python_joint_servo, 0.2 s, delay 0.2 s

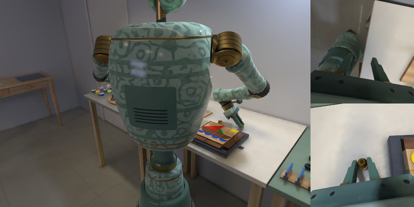R joints 42 37 -72 77 81 -129 17, 384 -384 28, -21 -60 -77, -95 32 0, 25. L joints 57 37 -98 123 79 -99 -5, 273 126 86, 1 0 -100, 81 -58 1, 49. Torso joints 451. Base. Camera -774 -186 628, 89 25 -38, 25 -97 -4
right.servo_j([0.740, 0.652, -1.255, 1.341, 1.413, -2.246, 0.296])
right.gripper.move(0.025)
left.servo_j([0.989, 0.649, -1.705, 2.142, 1.383, -1.734, -0.082])
left.gripper.move(0.049)
torso.move(0.451)
base.move(0.000, 0.000, 0.000)

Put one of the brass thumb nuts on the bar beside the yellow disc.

right.servo_j([0.563, 1.009, -0.983, 1.576, 1.460, -1.519, -0.288])
right.gripper.move(0.016)
